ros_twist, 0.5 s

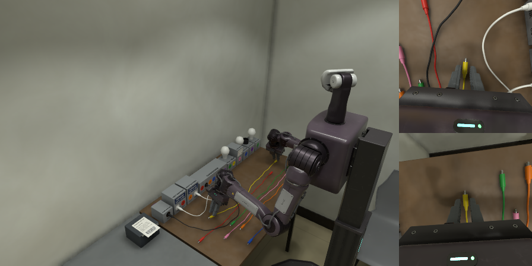R 461 -412 34, -1 -34 -94, -100 3 0, 18. L 475 259 33, 10 33 -94, 96 -29 0, 18. Base. Camera -244 1229 1132, 56 -68 -47, -77 -64 -1

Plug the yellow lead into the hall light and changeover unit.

right_twist: {linear: {x: -0.001, y: 0.000, z: -0.036}, angular: {x: 0.00, y: 0.01, z: -0.02}}
right_gripper: {position: 0.000}
left_twist: {linear: {x: -0.002, y: 0.000, z: -0.035}, angular: {x: 0.00, y: 0.00, z: 0.01}}
left_gripper: {position: 0.000}
cmd_vel: {linear: {x: 0.000, y: 0.000}, angular: {z: 0.000}}
